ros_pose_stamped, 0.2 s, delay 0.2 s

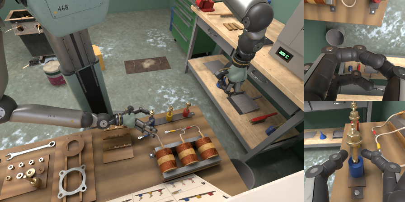R 444 77 74, 44 87 -22, 89 -45 2, 22, tips 0 -21 145, 23 102 129, 0 19 146, -23 102 129. L 655 321 256, 0 0 -100, -89 45 0, 18, tips 0 19 129, 23 22 97, 0 -17 131, -23 22 98. Base. Camera 778 -255 762, -45 46 -77, 69 72 3
right_pose: {position: {x: 0.4439, y: 0.0768, z: 0.0742}, orientation: {x: -0.661, y: -0.417, z: -0.535, w: 0.321}}
right_gripper: {position: 0.0221}
right_thumb: {thumb_x: 0.0000, thumb_y: -0.0206, thumb_z: 0.1452}
right_index: {index_x: 0.0230, index_y: 0.1020, index_z: 0.1294}
right_middle: {middle_x: 0.0000, middle_y: 0.0192, middle_z: 0.1461}
right_ring: {ring_x: -0.0230, ring_y: 0.1022, ring_z: 0.1294}
left_pose: {position: {x: 0.6548, y: 0.3210, z: 0.2559}, orientation: {x: -0.526, y: 0.851, z: 0.001, w: 0.000}}
left_gripper: {position: 0.0178}
left_thumb: {thumb_x: 0.0000, thumb_y: 0.0188, thumb_z: 0.1288}
left_index: {index_x: 0.0230, index_y: 0.0217, index_z: 0.0973}
left_middle: {middle_x: 0.0000, middle_y: -0.0168, middle_z: 0.1305}
left_ring: {ring_x: -0.0230, ring_y: 0.0217, ring_z: 0.0976}
base: {forward: 0.0000, left: 0.0000, turn_left: 0.000}

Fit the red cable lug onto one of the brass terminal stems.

right_pose: {position: {x: 0.4298, y: 0.0508, z: 0.0867}, orientation: {x: -0.652, y: -0.437, z: -0.530, w: 0.320}}
right_gripper: {position: 0.0219}
right_thumb: {thumb_x: 0.0000, thumb_y: -0.0204, thumb_z: 0.1453}
right_index: {index_x: 0.0230, index_y: 0.1025, index_z: 0.1289}
right_middle: {middle_x: 0.0000, middle_y: 0.0191, middle_z: 0.1462}
right_ring: {ring_x: -0.0230, ring_y: 0.1026, ring_z: 0.1288}
left_pose: {position: {x: 0.6491, y: 0.3088, z: 0.2529}, orientation: {x: -0.525, y: 0.851, z: 0.006, w: 0.003}}
left_gripper: {position: 0.0175}
left_thumb: {thumb_x: 0.0000, thumb_y: 0.0184, thumb_z: 0.1283}
left_index: {index_x: 0.0230, index_y: 0.0216, index_z: 0.0980}
left_middle: {middle_x: 0.0000, middle_y: -0.0168, middle_z: 0.1309}
left_ring: {ring_x: -0.0230, ring_y: 0.0217, ring_z: 0.0983}
base: {forward: 0.0001, left: -0.0001, turn_left: 0.000}
